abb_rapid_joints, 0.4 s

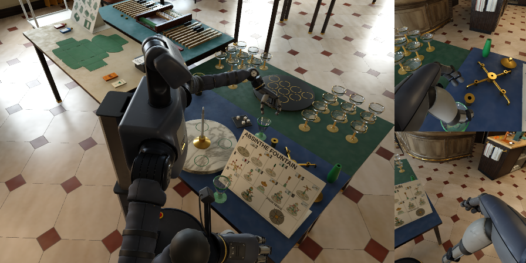R joints 1 68 58 119 106 -106 37, 329 -392 521, -1 50 -87, 100 0 0, 96, tips 15 -12 123, 21 106 124, 4 106 125, -13 107 122, -28 104 102. L joints 2 55 14 79 92 -66 -7, 503 486 208, 5 -59 -81, -100 -8 0, 58, tips 15 -10 125, 24 -83 126, 6 -83 125, -10 -40 66, -22 -39 60. Torso joints 779. Base. Camera 260 -719 1193, -8 71 -70, 99 13 2
T_ROB_R: MoveAbsJ [0.7,67.6,58.3,119.3,106.5,-105.9,37.5], vmax, fine, tool0;
T_ROB_R: g_MoveTo 96.0;
T_ROB_R: Set_thumb [15.0,-12.1,123.0];
T_ROB_R: Set_index [21.1,105.7,124.2];
T_ROB_R: Set_middle [4.0,106.4,125.3];
T_ROB_R: Set_ring [-12.5,106.7,121.6];
T_ROB_R: Set_little [-28.1,104.4,102.2];
T_ROB_L: MoveAbsJ [2.3,54.7,13.7,78.8,92.3,-65.7,-6.6], vmax, fine, tool0;
T_ROB_L: g_MoveTo 57.8;
T_ROB_L: Set_thumb [15.3,-10.4,124.5];
T_ROB_L: Set_index [23.6,-83.1,125.6];
T_ROB_L: Set_middle [6.3,-83.2,125.4];
T_ROB_L: Set_ring [-10.0,-40.2,65.9];
T_ROB_L: Set_little [-21.5,-38.8,59.7];
Set_torso [779.0];
Set_base [0.0,0.0,0.0];

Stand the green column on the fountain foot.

T_ROB_R: MoveAbsJ [0.8,67.3,58.9,119.3,106.7,-106.5,37.4], vmax, fine, tool0;
T_ROB_R: Set_thumb [14.9,-12.0,123.1];
T_ROB_R: Set_index [21.1,105.6,124.3];
T_ROB_R: Set_middle [3.9,106.3,125.3];
T_ROB_R: Set_ring [-12.6,106.7,121.6];
T_ROB_R: Set_little [-28.2,104.3,102.2];
T_ROB_L: MoveAbsJ [1.9,54.7,14.1,79.2,92.3,-65.7,-6.4], vmax, fine, tool0;
T_ROB_L: Set_thumb [15.4,-10.1,124.5];
T_ROB_L: Set_index [23.6,-83.3,125.6];
T_ROB_L: Set_middle [6.3,-83.3,125.4];
T_ROB_L: Set_ring [-10.0,-40.2,66.0];
T_ROB_L: Set_little [-21.0,-39.0,59.1];
Set_base [76.7,-8.0,-12.4];
